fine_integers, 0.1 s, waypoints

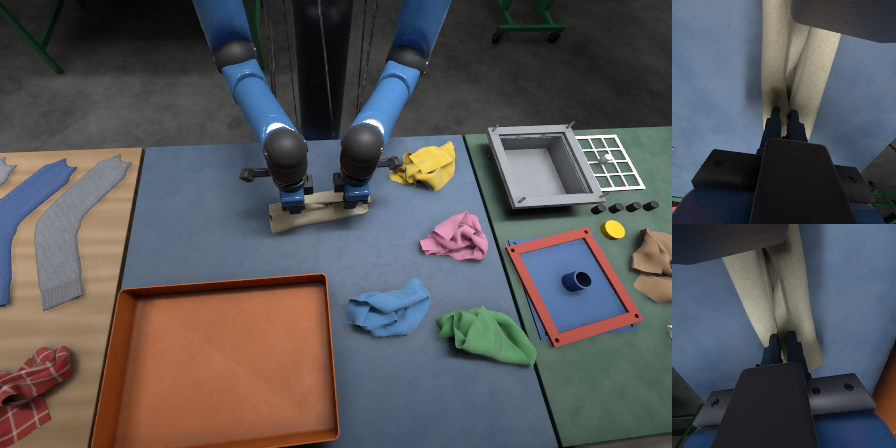R 413 -54 35, 0 0 -100, 99 14 0, 12. L 395 81 36, 0 -1 -100, -99 -14 0, 13. Base. Camera 738 10 704, -39 5 -92, 0 100 6
41290,-5450,3535,-20608,-23690,-65,1246,39511,8061,3609,23670,-20570,70,1253,0,0,0

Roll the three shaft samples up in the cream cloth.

40031,-5648,3525,-20664,-23765,-140,1242,38183,7854,3573,23712,-20636,112,1248,17,5,-1
